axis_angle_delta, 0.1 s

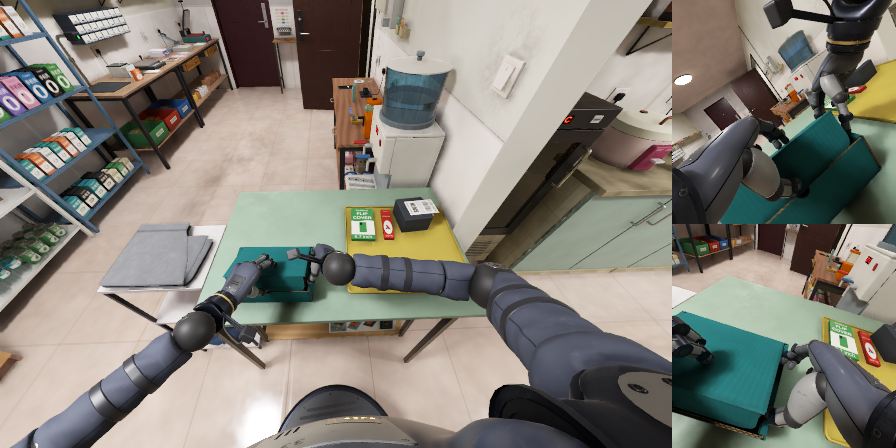R 489 13 888, 5 38 -92, 98 -21 -3, 68, tips 15 5 124, 24 88 126, 6 88 125, -10 41 66, -21 39 59. L 463 138 914, 46 -31 -83, -76 35 -55, 53, tips 15 -12 124, 23 -80 125, 6 -80 125, -10 -40 64, -21 -39 59. Base. Head -8 48. Camera 124 -12 1488, 67 -9 -74, -13 -99 0

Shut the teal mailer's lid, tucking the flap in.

right position: 0.0 0.2 -1.1; rotation: -0.96 0.13 -0.25 0.5; gripper: 5.3; thumb: 0.0 0.4 0.1; index: 0.0 -0.3 0.0; middle: 0.0 0.0 0.0; ring: 0.0 0.0 0.0; little: 0.0 0.0 0.0
left position: 0.3 0.2 -0.4; rotation: -0.28 0.89 -0.36 0.6; gripper: 3.8; thumb: 0.0 -0.4 0.0; index: 0.0 0.1 0.0; middle: 0.0 0.0 0.0; ring: 0.0 -0.1 0.3; little: 0.0 0.0 0.0
base: 0.0 0.0 0.0
head: 0.1 0.0
